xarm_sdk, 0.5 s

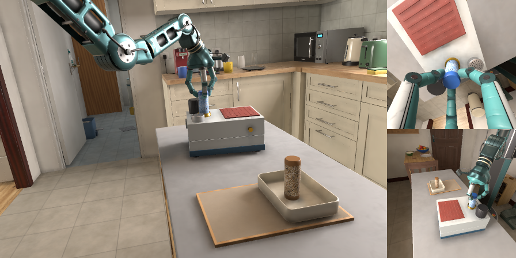R 629 57 1007, 2 0 -100, -99 10 -2, 29, tips 0 -23 151, 20 11 151, -20 11 150. Base. Camera -52 -644 1178, 63 72 -29, 73 -68 -8
arm.set_servo_cartesian([629.2, 57.3, 1006.6, -179.0, -0.1, -95.9])
arm.set_gripper_position(167)
arm.move_thumb(0.0, -22.9, 151.3)
arm.move_index(19.9, 11.5, 151.2)
arm.move_middle(-19.6, 11.3, 150.4)
base.move(0.0, 0.0, 0.0)

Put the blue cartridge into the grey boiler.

arm.set_servo_cartesian([627.6, 57.3, 948.3, -179.9, -0.2, -96.0])
arm.set_gripper_position(81)
arm.move_thumb(0.0, -4.1, 142.5)
arm.move_index(-4.7, -3.3, 136.9)
arm.move_middle(3.4, -0.7, 138.4)
